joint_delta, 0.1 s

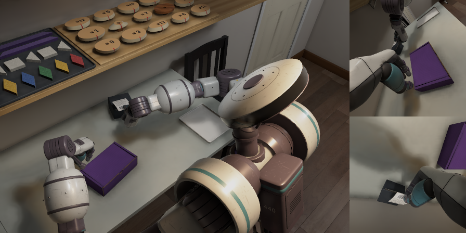R joints 89 36 -85 105 31 -80 -77, 799 -128 939, 90 -36 -25, -15 30 -94, 0, tips 21 48 153, 25 64 155, 9 56 78. L joints 48 39 -17 109 69 -83 -41, 672 221 948, 17 2 -99, -32 95 -4, 18, tips 21 -39 153, 30 -77 155, 6 -77 155. Torso joints 492. Base. Camera -151 662 2087, 45 -56 -69, -73 -67 7

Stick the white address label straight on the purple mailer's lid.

R494483493546489468517501t502508498i501492497m500500501 L500500500501499500501499t500500499i500500500m500500500 B500500500
